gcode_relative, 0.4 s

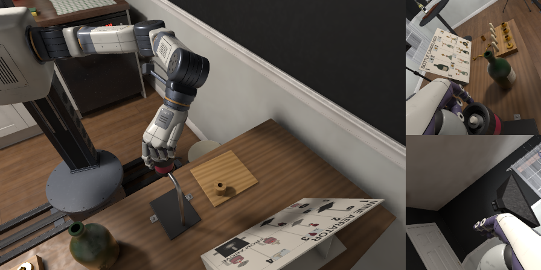R 469 91 611, 35 94 5, 84 -33 43, 96, tips 15 -12 123, 21 106 124, 4 106 125, -13 107 122, -28 104 102. L 591 475 311, -1 0 -100, -65 76 1, 44, tips 15 -6 124, 15 -87 125, 6 -44 67, -10 -41 60, -22 -41 54. Camera 962 463 780, -64 21 -74, 29 96 2

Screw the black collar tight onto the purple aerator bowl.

T1 G91 G1 X-0.1 Y0.1 Z0.0
T2 G91 G1 X-0.4 Y-0.1 Z0.5 A0.1 B0.1 C41.4 S44.2
T2 M100 (thumb) -0.1 -1.1 0.0
T2 M100 (index) 0.0 1.0 0.0
T2 M100 (middle) 0.0 0.2 4.3
T2 M100 (ring) 1.1 2.1 3.4
T2 M100 (little) 0.2 0.9 2.5
